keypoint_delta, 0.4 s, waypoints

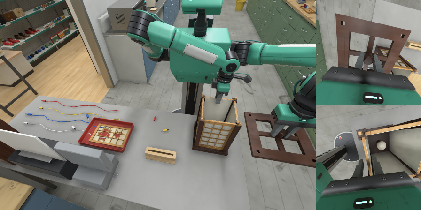R 262 553 536, 0 100 -1, -23 -1 -97, 30. L 389 477 279, -1 100 -1, -98 0 21, 27. Base. Camera 819, -6 73 68, 100 8 0

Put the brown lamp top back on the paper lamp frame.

R499488500503500504501500496 L493500507528500496476500508 B500500500
